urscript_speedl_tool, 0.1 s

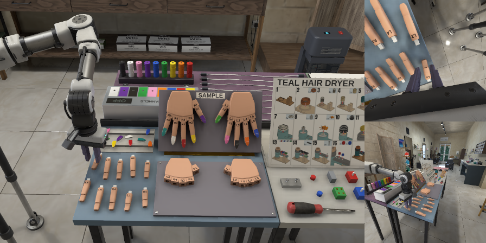R -280 761 726, -1 100 0, -99 -1 17, 24. Base. Camera 1665, 1 64 77, 100 -2 0

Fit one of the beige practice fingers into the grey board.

speedl(in_tool([0.007, -0.002, 0.020, 0.00, 0.00, 0.00]), a=5)
rq_move(199)
set_base([0.000, 0.000, 0.00])
